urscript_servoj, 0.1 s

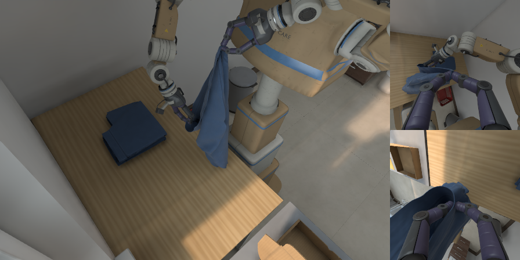R joints 95 6 -129 67 -34 41 -114, 417 -57 337, -24 41 -88, 12 -88 -45, 0, tips 0 -9 143, 0 6 142. L joints 137 22 -88 133 -53 -4 -56, 324 -16 671, 47 -61 -64, -21 -78 59, 0, tips 0 1 141, 0 -9 148. Torso joints 762. Base. Camera 833 445 1157, -40 -44 -80, -78 63 4
servoj([1.6635, 0.1087, -2.2562, 1.1731, -0.5907, 0.7149, -1.9910]) # right
rq_move(255) # right
set_thumb([0.000, -0.009, 0.143]) # right
set_index([0.000, 0.006, 0.142]) # right
servoj([2.3824, 0.3843, -1.5422, 2.3221, -0.9224, -0.0726, -0.9799]) # left
rq_move(255) # left
set_thumb([0.000, 0.001, 0.141]) # left
set_index([0.000, -0.009, 0.148]) # left
set_torso([0.762])
set_base([0.000, 0.000, 0.0000])

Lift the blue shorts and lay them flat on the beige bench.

servoj([1.6831, 0.1461, -2.2464, 1.2193, -0.5891, 0.6902, -1.9907]) # right
set_thumb([0.000, 0.015, 0.127]) # right
set_index([0.000, -0.029, 0.117]) # right
servoj([2.3835, 0.3967, -1.5478, 2.3193, -0.9311, -0.0621, -0.9943]) # left
set_thumb([0.000, -0.021, 0.126]) # left
set_index([0.000, 0.037, 0.110]) # left
set_base([0.000, 0.000, -0.0003])
